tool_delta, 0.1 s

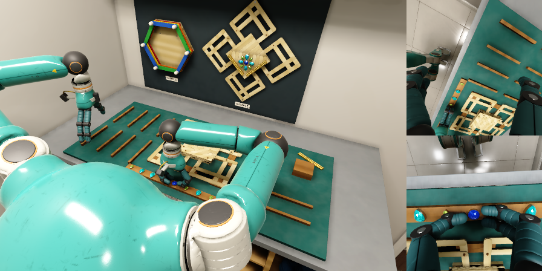R -90 683 611, 0 100 -1, -91 1 42, 22, tips 0 -20 129, 12 19 130, -12 19 130. L -385 524 743, 0 100 1, 3 -1 100, 126, tips 0 88 138, 12 -86 139, -12 -87 139. Base. Camera 1507, 1 60 80, 100 -2 0

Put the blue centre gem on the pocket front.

R500500500500500500499t500502500i500498500m500498500 L500500500t500500500i500500500m500500500 B500500500
